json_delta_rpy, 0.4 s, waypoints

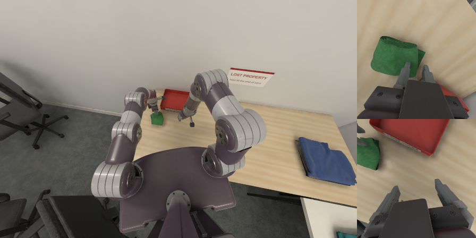R 420 -143 914, 27 2 -96, 24 -97 4, 94. L 575 77 807, 0 0 -100, 99 10 0, 34. Base. Camera 8 -12 1665, 47 -9 -88, -18 -98 0

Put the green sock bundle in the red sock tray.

{"right": {"position": {"x": -0.3, "y": -0.2, "z": 0.0}}, "left": {"position": {"x": -0.1, "y": 0.1, "z": 22.6}, "rotation": {"roll": 0.0, "pitch": 0.1, "yaw": 0.0}}, "base": {"forward": -0.1, "left": 0.2, "turn_left": 0.0}}
